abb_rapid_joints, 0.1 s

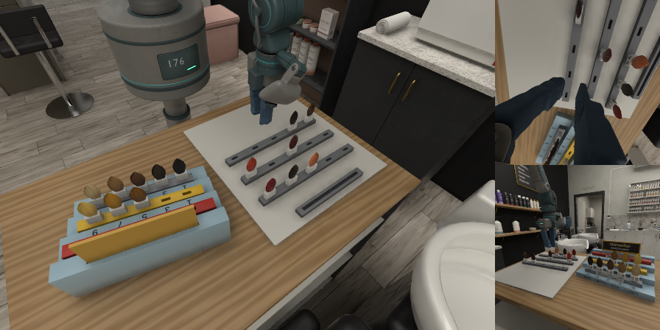R joints -4 44 104 -2 32 102, 575 31 145, 0 -2 -100, 99 -12 0, 23. Torso joints 382. Base. Camera 954 -311 551, -52 40 -76, 59 80 2
MoveAbsJ [-3.6,44.1,104.0,-1.7,31.9,101.8], vmax, fine, tool0;
g_MoveTo 23.0;
Set_torso [382.3];
Set_base [0.0,0.0,0.0];

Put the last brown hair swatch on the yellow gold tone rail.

MoveAbsJ [-9.2,45.4,103.0,-0.8,31.5,105.2], vmax, fine, tool0;
